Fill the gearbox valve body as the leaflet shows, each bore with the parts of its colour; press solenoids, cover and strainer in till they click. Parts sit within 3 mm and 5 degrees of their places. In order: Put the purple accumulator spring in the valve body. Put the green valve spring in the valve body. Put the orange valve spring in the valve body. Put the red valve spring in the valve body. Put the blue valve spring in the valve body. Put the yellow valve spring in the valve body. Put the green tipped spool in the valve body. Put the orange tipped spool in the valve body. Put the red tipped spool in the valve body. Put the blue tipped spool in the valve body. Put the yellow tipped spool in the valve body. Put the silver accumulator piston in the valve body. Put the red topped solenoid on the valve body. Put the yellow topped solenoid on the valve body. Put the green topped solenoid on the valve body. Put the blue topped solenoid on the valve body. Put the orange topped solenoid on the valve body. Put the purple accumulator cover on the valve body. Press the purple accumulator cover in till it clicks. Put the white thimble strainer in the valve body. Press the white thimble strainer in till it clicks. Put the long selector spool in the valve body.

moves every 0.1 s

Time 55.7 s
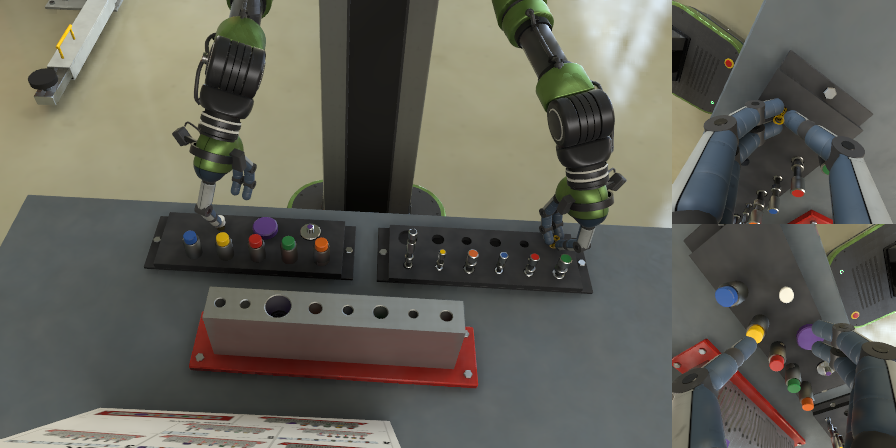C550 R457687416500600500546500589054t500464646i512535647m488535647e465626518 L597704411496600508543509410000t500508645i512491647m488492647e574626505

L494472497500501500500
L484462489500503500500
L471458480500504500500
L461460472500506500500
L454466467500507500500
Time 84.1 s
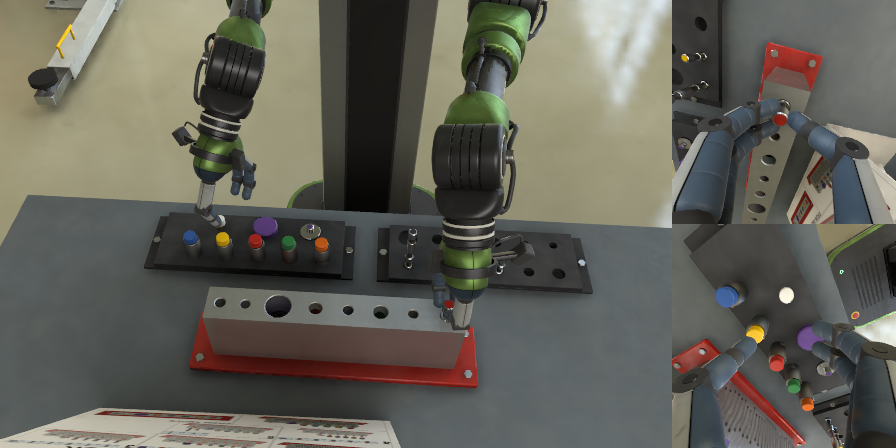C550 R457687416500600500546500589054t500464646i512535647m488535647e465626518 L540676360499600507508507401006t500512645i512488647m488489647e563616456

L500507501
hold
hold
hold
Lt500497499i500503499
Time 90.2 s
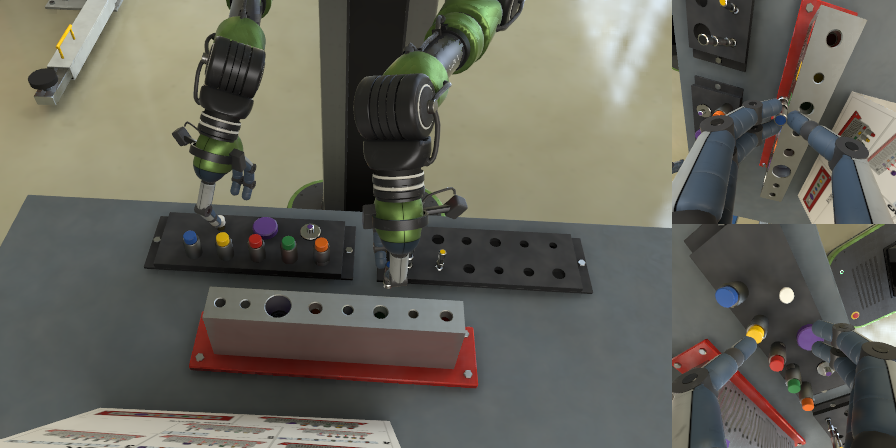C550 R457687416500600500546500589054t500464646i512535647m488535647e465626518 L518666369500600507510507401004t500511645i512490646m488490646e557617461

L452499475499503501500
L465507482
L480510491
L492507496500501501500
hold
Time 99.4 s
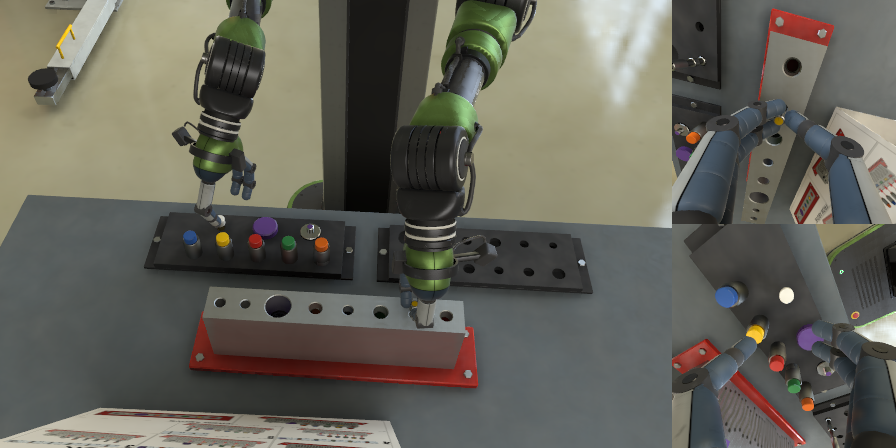C550 R457687416500600500546500589054t500464646i512535647m488535647e465626518 L529676360499600508508508401000t500509646i512493647m488490647e559615455

hold
hold
hold
hold
L500500501t500498499i500501499m500502499
L500501501t500502499i500497500m500499499
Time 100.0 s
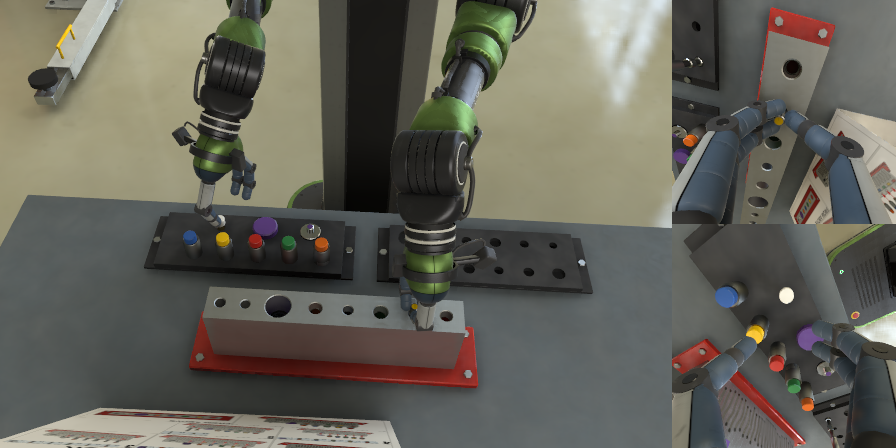C550 R457687416500600500546500589054t500464646i512535647m488535647e465626518 L529678360499600507508507401001t500509646i512493647m488489647e559615455

Lt500507500i500492500m500495500
Lt500509500i500491500m500494500
Li500491500m500494500
Li500495500m500497500
Li500498500
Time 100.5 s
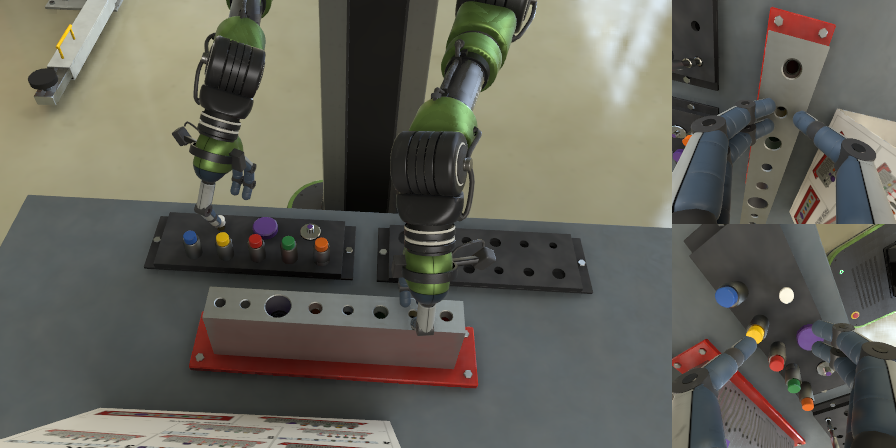C550 R457687416500600500546500589054t500464646i512535647m488535647e465626518 L529679360499600507508507401018t500518646i512483646m488483647e559614455

hold
R507498501500502500500t500508500i500491500m500491500 L502495502t500508500i500492500m500492500
R520497502500506500500t500512500i500488500m500488500 L505486504t500516500i500484500m500484500
R535497503501512499500t500512500i500488500m500488500 L515479512499498500500
R547500504501517499500t500509500i500492500m500492500 L530477524499495500500
R552505504501521499500t500508497i500493498m500493498 L544480535499493500500
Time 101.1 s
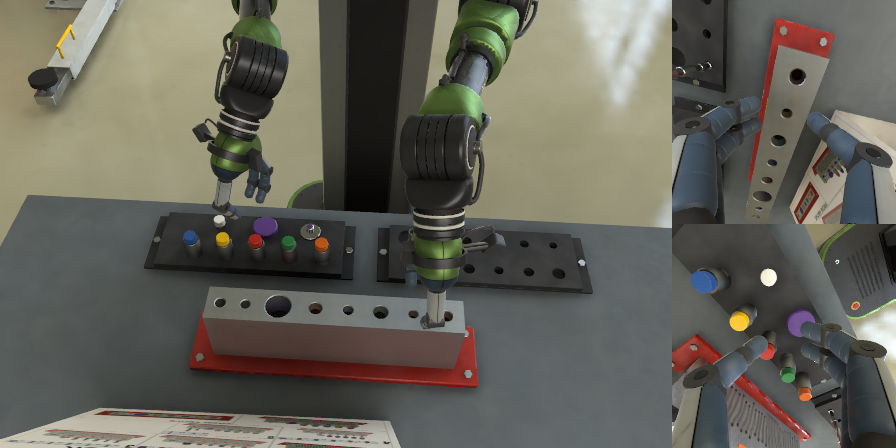C550 R466687416501600500556499583030t500476646i512523647m488523647e463626516 L533673363499600506510507401048t500533646i512468647m488469647e561617459

R552509504501523499500t500503500i500497500m500497500 L552484541499491500500
R550516504502524498500t500506498i500495498m500495498 L555487543498490499500
R547523503502523498500t500515494i500488496m500488496 L556490544498489499500
R538529502502520498500t500501500i500498500m500498500 L556492544498488498500
R525530502501514499500t500508497i500493498m500493498 L555493544499487499500
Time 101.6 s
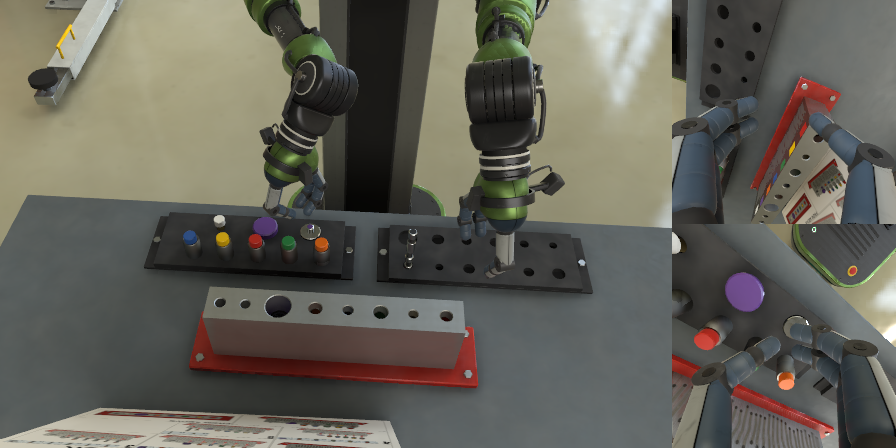C550 R485693418503600502578497563010t500487642i512514644m488514644e464627506 L553668379498600503522504403050t500534646i512467647m488467647e571625479

R512524501501508499500t500492504i500505503m500505503 L555494544499488498500
L555495544498488499500
R501505501 L554496543498489499500
L552497542498491499500
L545499537499493499500
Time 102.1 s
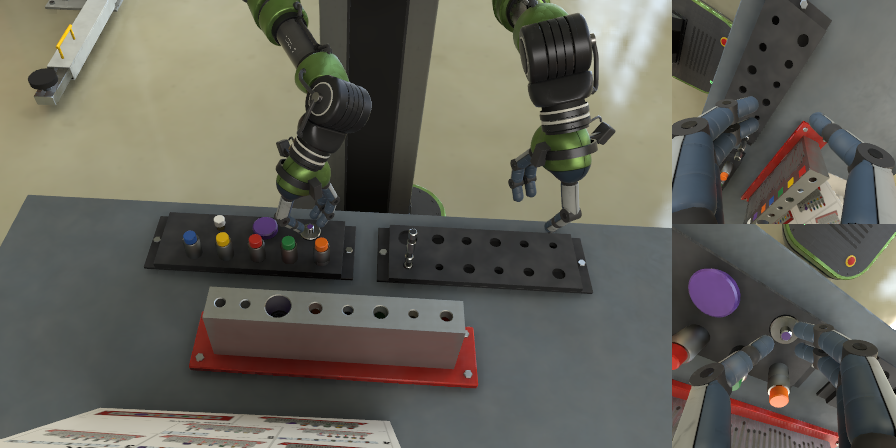C550 R489700418504600502583496555020t500481645i512518647m488518647e466627503 L578666398499600500540501408050t500534646i512467647m488467647e575627500

L535501529500495499500
L523501519500497499500
L512501510
hold
hold
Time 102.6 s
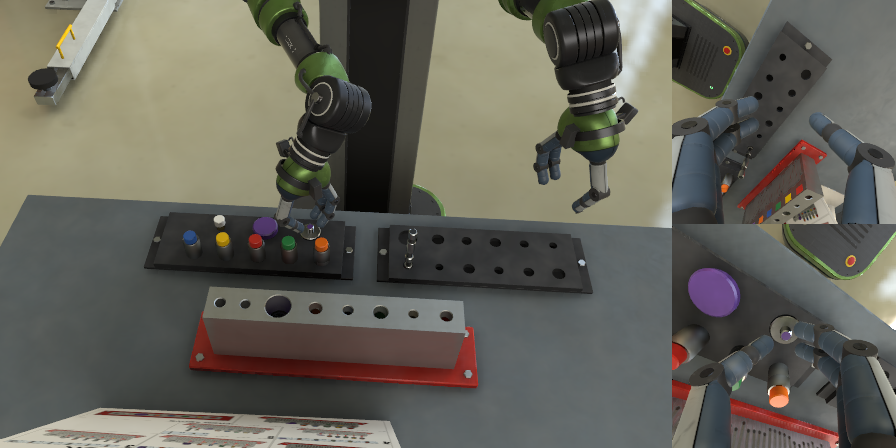C550 R489700418504600503583495555020t500481645i512518647m488518647e466627503 L587667406499600500544500410050t500534646i512467647m488467647e575626507

hold
R499504502t500504500i500495500m500495500
R499508502
R499510502t500505500i500494500m500494500
R500508501t500505500i500494500m500494500
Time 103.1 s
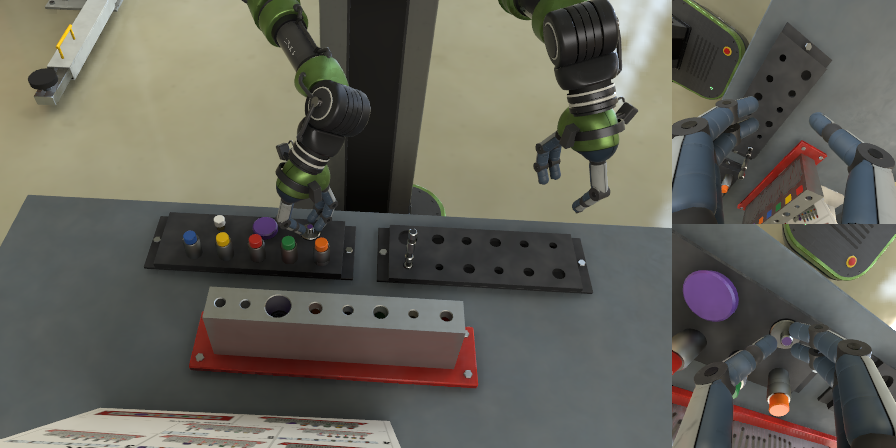C550 R489702418504600503583495555012t500484645i512514647m488514647e466627503 L587667407500600500544500410050t500534646i512467647m488467647e575626507

R500505500t500504500i500494500m500494500
Rt500505500i500494500m500494500
Rt500505500i500494499m500494499
Rt500501500i500498499m500498499
Rt500502498i500497498m500497498
Rt500502498
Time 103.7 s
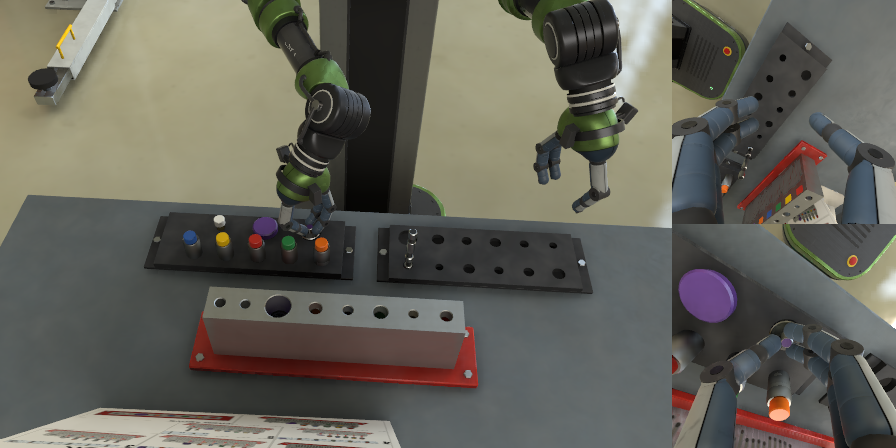C550 R489704418504600502583496555003t500489645i512508647m488508647e466627502 L587667406500600500544500410050t500534646i512467647m488467647e575626507

hold
R500500501i500498499m500498499
hold
R500498501
R500489501
R499477500
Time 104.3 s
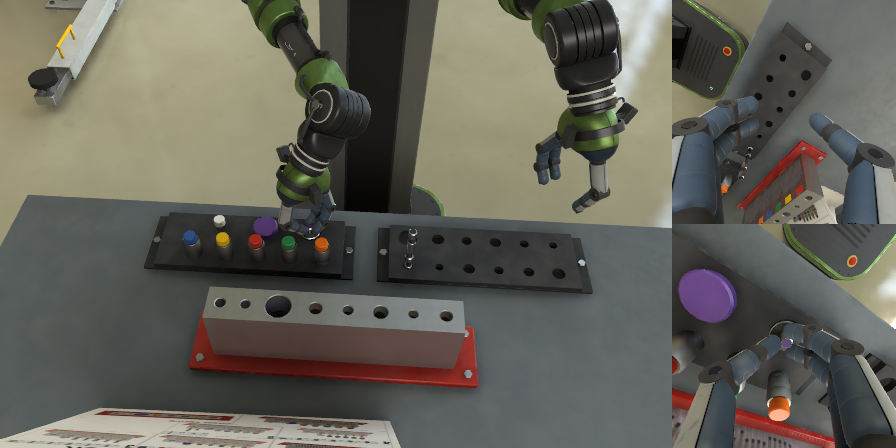C550 R489703418504600503583496555003t500489645i512508647m488508647e466627502 L587667406500600500544500410050t500534646i512467647m488467647e575626507

R498461491500495500500
R496450481500490500500
R495448467500483500500
R493453458500480501500
R492461451500477501500
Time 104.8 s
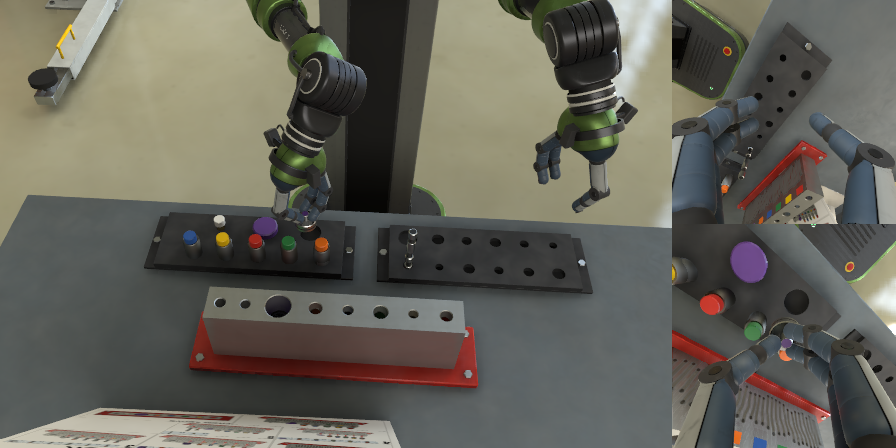C550 R488685409503600503574495567003t500489645i512508647m488508646e467626499 L587667407500600500544500410050t500534646i512467647m488467647e575626507

R491467449499477500500
R491471448499476500500
R491475448499476500500
R490478446499476500500
R490482443499476500500
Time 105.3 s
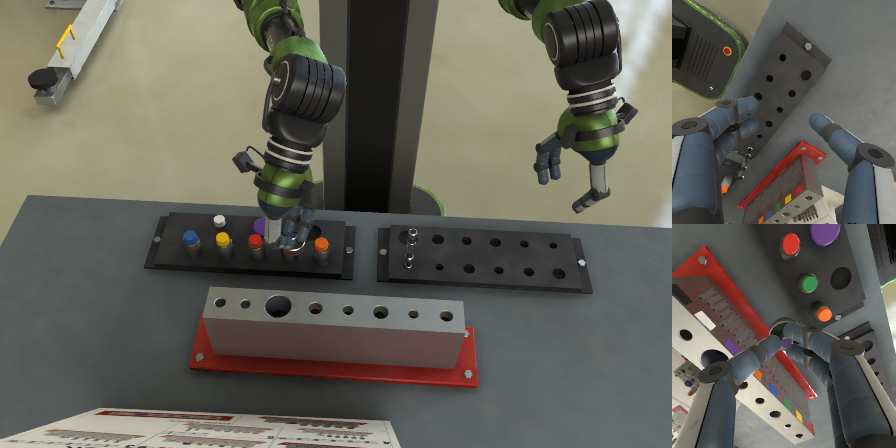C550 R485674387502600504547495588003t500489645i512508647m488508646e470624484 L587667406500600500544500410050t500534646i512467647m488467647e575626507

R489487441499478500500
R490494442499481500500
R492503454499486500500
R494510470499490500500
R497510486
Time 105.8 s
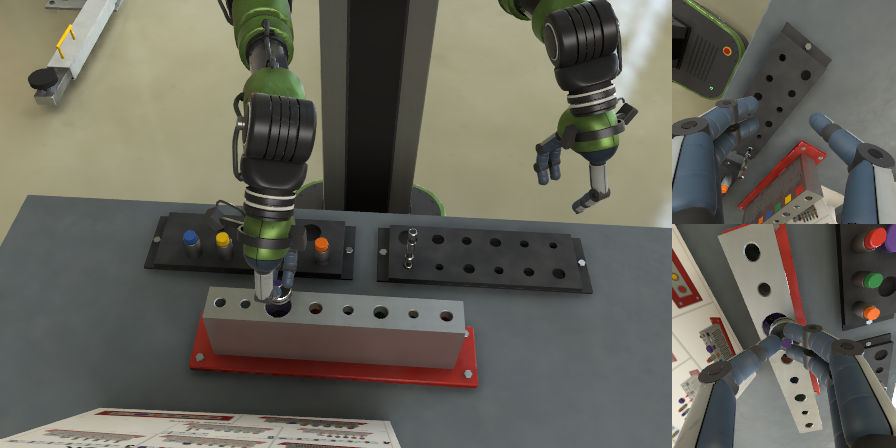C550 R481672365501600504522495597003t500489645i512508647m488508646e471618466 L587667406500600500544500410050t500534646i512467647m488467647e575626508

hold
hold
hold
R500500501
hold
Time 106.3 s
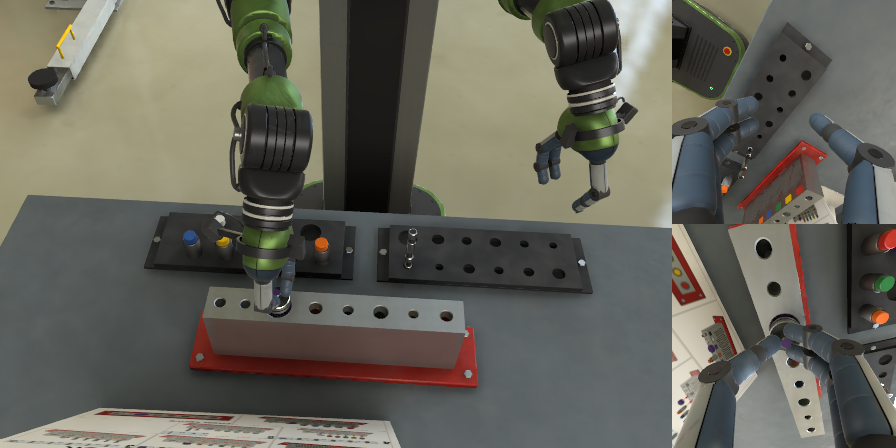C550 R481674364501600504521496598003t500489645i512508647m488508646e471617465 L587667407500600500544500410050t500534646i512467647m488467647e575626508

R500501501
R499502501
R499504501
R499506501
R500508501
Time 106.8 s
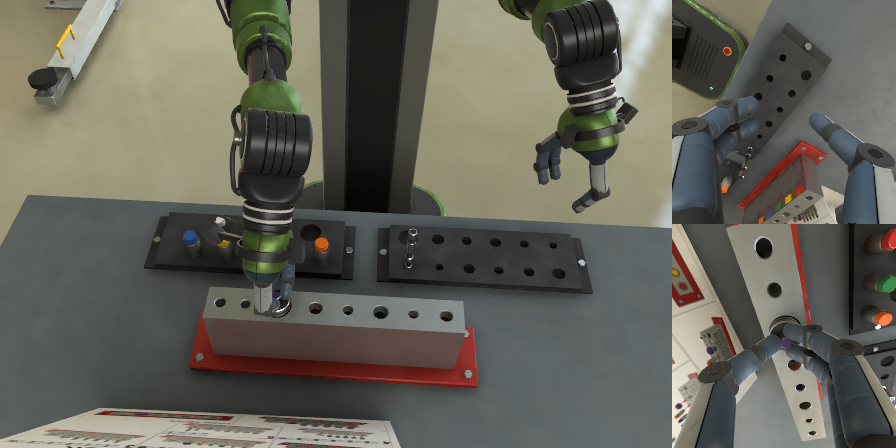C550 R481676364501600504521496598003t500489645i512508647m488508646e471617464 L587667406500600500544500410050t500534646i512467647m488467647e575626508

R500509501
R500508501
hold
hold
hold
R500500501
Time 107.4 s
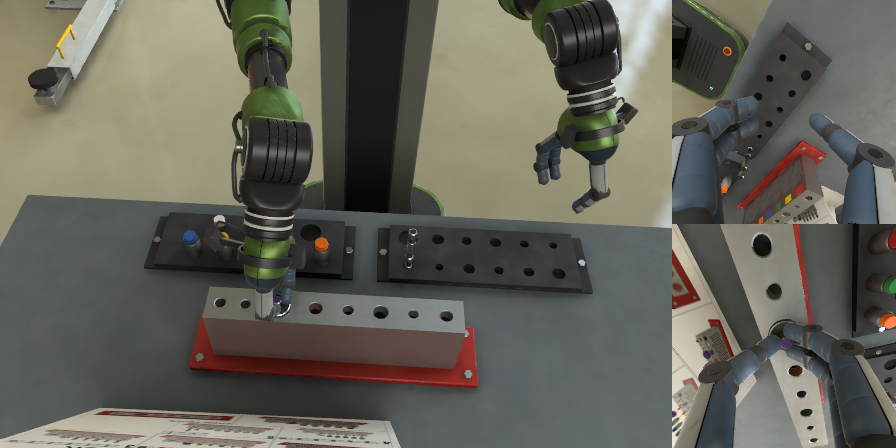C550 R481678364501600504521496598003t500489645i512508646m488508646e471617464 L587667406500600500544500410050t500534646i512467647m488467647e575626508

Rt500499500i500501500m500501500
R500501501t500496500i500506500m500506500
R500500501t500493501i500509500m500509500
Ri500508500m500508500
hold
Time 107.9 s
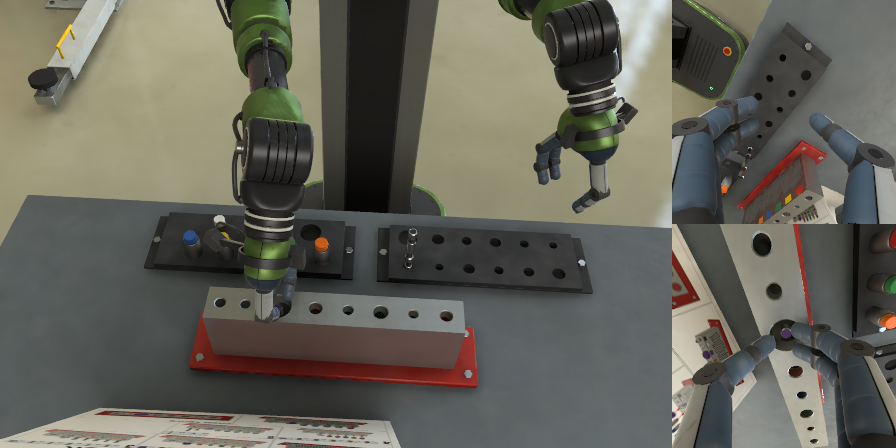C550 R481679364501600504521496598017t500482646i512516647m488516647e471617464 L587667406500600500544500410050t500534646i512467647m488467647e575626508

hold
hold
R498493506501500500500t500494500i500506500m500506500
R496487513501501500500
R490487530501503500500
R485492547501505500500
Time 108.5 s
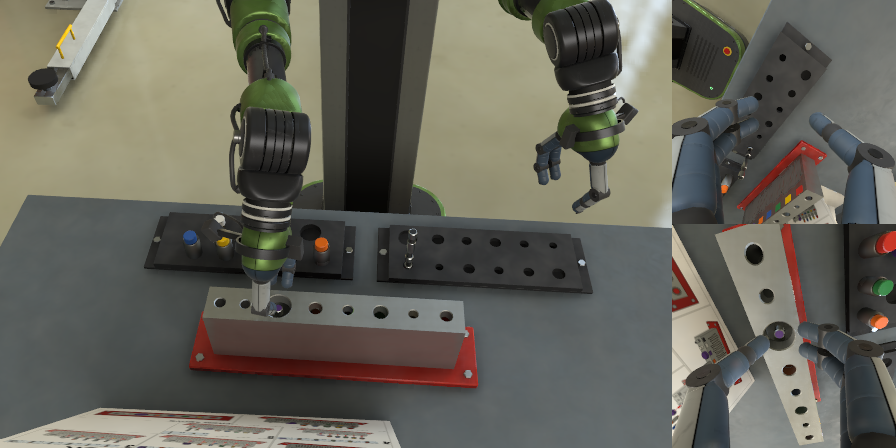C550 R480676367501600504522496598029t500476646i512522647m488522647e470619468 L587667406500600500544500410050t500534646i512467647m488467647e575626508

R481500560502507499500
R480506565503508499500
R479513565504509499500
R480519562504510499500
R483528554503509499500
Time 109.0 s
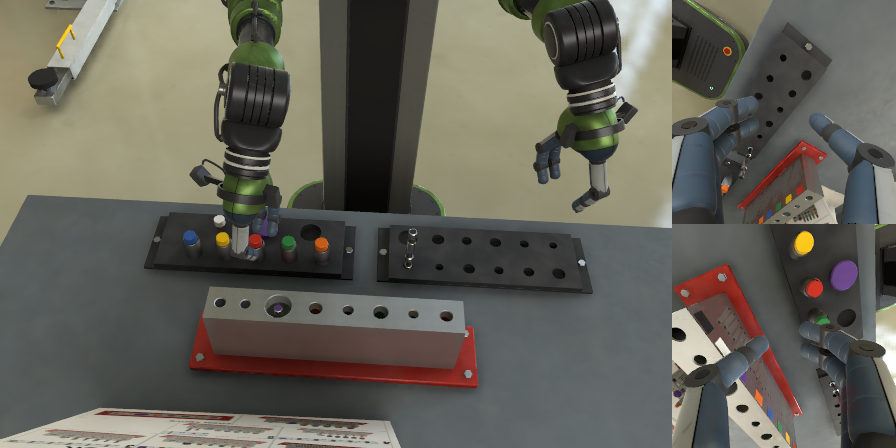C550 R472679393503600508533492594030t500476646i512523647m488523647e466626491 L587667407500600500544500410050t500534646i512467647m488467647e575626508

R486535545502508499500
R491535530
R495531517501503500500
R498519507
hold
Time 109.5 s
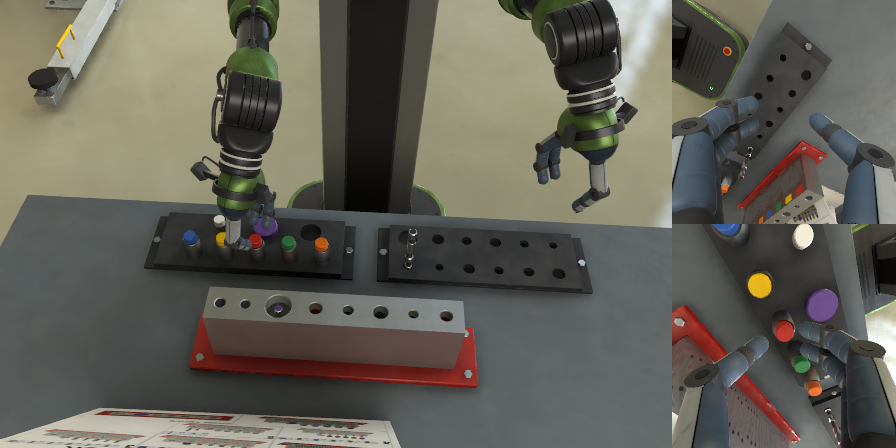C550 R468692405504599509540490591030t500476646i512523647m488523647e465627501 L587667407500600500544500410050t500534646i512467647m488467647e575626507

hold
R500500501
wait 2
R500505501t500506500i500495500m500495500
R501509500
R501512500t500506500i500495500m500495500
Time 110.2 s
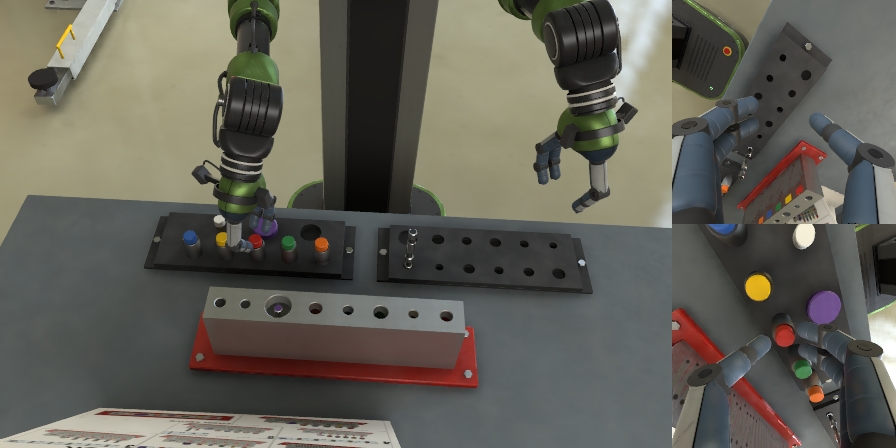C550 R468694405504599510540490591024t500480646i512520647m488520647e465627501 L587667406500600500544500410050t500534646i512467647m488467647e575626507

R500510500t500506500i500495500m500495500
R500507501t500506500i500495500m500495500
Rt500506500i500495500m500495500
Rt500501500i500499500m500495500
Rt500504498i500497499m500498499
Rt500509496i500493497m500494497
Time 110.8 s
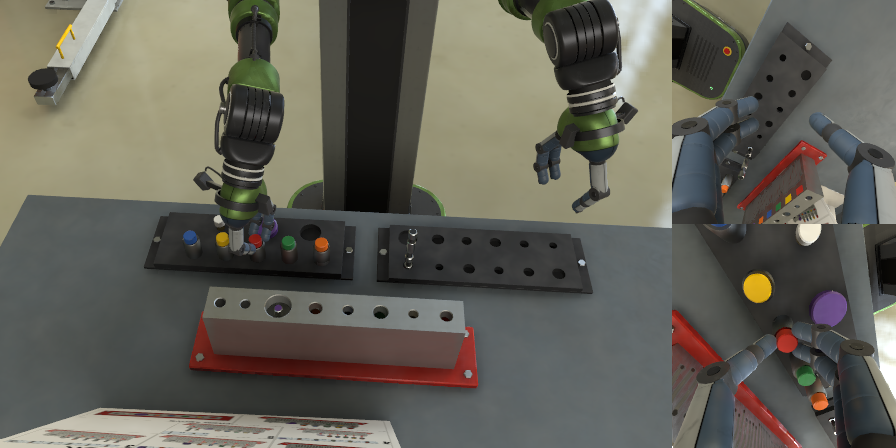C550 R468696404504599509540490591014t500485646i512516647m488515647e465627500 L587667406500600500544500410050t500534646i512467647m488467647e575626507

Rt500514494i500490496m500491496
Ri500490496
hold
R500494501
R500484501
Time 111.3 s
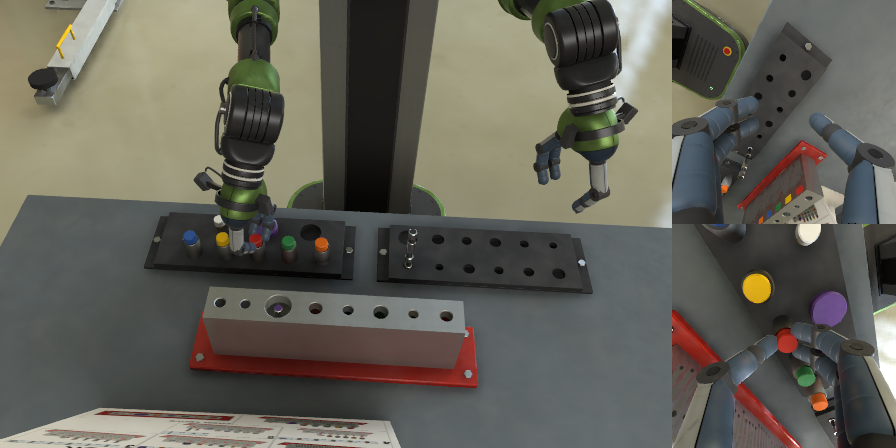C550 R468697405504599510540490591011t500486645i512515646m488515646e465627501 L587667406500600500544500410050t500534646i512467647m488467647e575626507

R504468498
R510453494500499499500
R521446487500498499500
R533449479501497500500
R544456473501496500500
